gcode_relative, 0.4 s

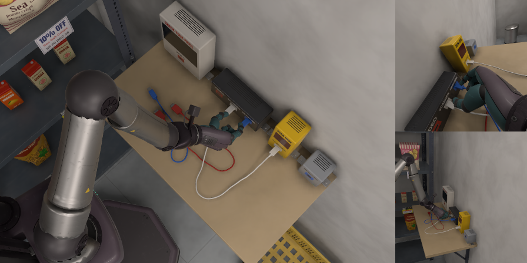R 596 59 79, 77 33 -54, 33 -94 -10, 22, tips 15 21 124, 15 73 125, 6 43 74, -10 40 67, -21 39 61. Camera 269 -247 1275, 18 27 -95, 83 -56 0

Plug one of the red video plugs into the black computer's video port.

G91 G1 X-54.4 Y43.0 Z3.2 A1.5 B6.0 C30.8 S22.0
